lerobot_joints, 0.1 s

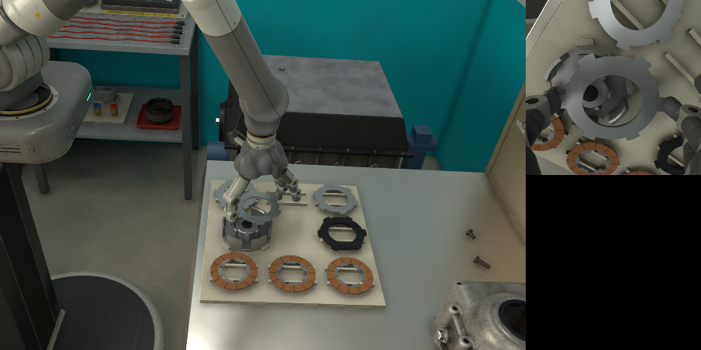R joints 19 42 20 115 -37 32 -25, 549 -12 87, 2 1 -100, 78 62 2, 111, tips 0 -69 176, 30 95 177, 0 65 178, -30 95 177. Torso joints 842. Base. Camera 499 -884 873, 5 78 -63, 100 -1 7
{"j1.pos": 18.7, "j2.pos": 41.7, "j3.pos": 20.1, "j4.pos": 114.5, "j5.pos": -36.5, "j6.pos": 31.8, "j7.pos": -24.6, "grip.pos": 73, "thumb_x.pos": 0.0, "thumb_y.pos": -69.0, "thumb_z.pos": 176.2, "index_x.pos": 30.3, "index_y.pos": 94.7, "index_z.pos": 176.5, "middle_x.pos": 0.0, "middle_y.pos": 65.1, "middle_z.pos": 177.9, "ring_x.pos": -30.3, "ring_y.pos": 94.7, "ring_z.pos": 176.5, "t1.pos": 841.6, "forward.pos": 0.0, "left.pos": 0.0, "turn_left.pos": 0.0}

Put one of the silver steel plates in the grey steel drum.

{"j1.pos": 19.7, "j2.pos": 41.5, "j3.pos": 17.9, "j4.pos": 116.8, "j5.pos": -35.3, "j6.pos": 29.1, "j7.pos": -19.5, "grip.pos": 63, "thumb_x.pos": 0.0, "thumb_y.pos": -61.2, "thumb_z.pos": 176.8, "index_x.pos": 30.3, "index_y.pos": 94.3, "index_z.pos": 176.7, "middle_x.pos": 0.0, "middle_y.pos": 53.6, "middle_z.pos": 179.0, "ring_x.pos": -30.3, "ring_y.pos": 94.3, "ring_z.pos": 176.7, "t1.pos": 841.4, "forward.pos": 0.0, "left.pos": 0.0, "turn_left.pos": 0.0}
